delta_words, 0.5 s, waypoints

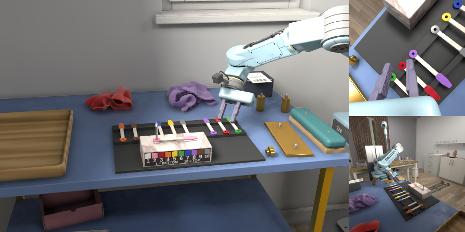R 150 478 1073, -32 75 -58, -88 -1 47, 29. Camera 547, 0 41 91, 100 -1 0

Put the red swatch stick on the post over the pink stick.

R right 8 down 5 away 7 ccw 4 tipright 1
